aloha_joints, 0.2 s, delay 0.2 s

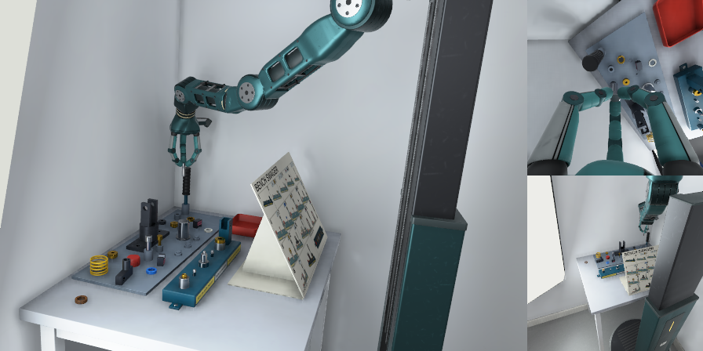R joints 29 46 47 -26 -61 -138, 581 -324 204, -1 0 -100, -42 91 0, 10, tips 0 -13 151, 11 7 152, -12 7 151. Torso joints 840. Base. Camera 101 1100 563, 15 -96 -25, -98 -17 8
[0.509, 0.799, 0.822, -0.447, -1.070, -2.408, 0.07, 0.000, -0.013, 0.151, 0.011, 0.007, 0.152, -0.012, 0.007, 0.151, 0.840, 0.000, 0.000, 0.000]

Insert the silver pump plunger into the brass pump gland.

[0.501, 0.849, 0.705, -0.471, -1.018, -2.368, 0.00, 0.000, 0.000, 0.144, -0.007, -0.004, 0.139, 0.007, -0.004, 0.139, 0.840, -0.077, 0.000, 0.000]
